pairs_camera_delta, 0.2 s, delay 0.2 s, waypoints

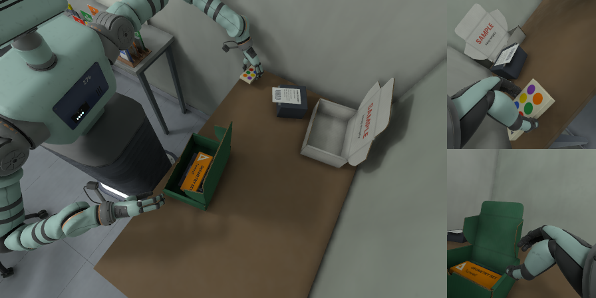R -203 139 654, 60 -23 76, 79 7 -60, 41, tips 13 13 104, 18 66 105, 4 66 106. L 123 -340 988, -1 43 90, -79 -56 26, 53, tips 13 -9 105, 17 -74 106, 3 -74 106. Base. Camera 1574, 1 -43 -90

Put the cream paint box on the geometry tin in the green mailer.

R: position x=-1 y=+0 z=+0 rotation rx=+0.1 ry=+0.0 rz=+0.0 grip=+1 thumb thumb_x=+0 thumb_y=+0 thumb_z=+0 index index_x=+1 index_y=+0 index_z=+1 middle middle_x=+0 middle_y=+0 middle_z=+0 | L: position x=-62 y=+65 z=-51 rotation rx=-0.4 ry=+0.0 rz=+0.1 grip=-14 thumb thumb_x=+0 thumb_y=-15 thumb_z=-2 index index_x=+0 index_y=+9 index_z=+0 middle middle_x=+0 middle_y=+6 middle_z=+0 | base forward=+0 left=+0 turn_left=+0.0
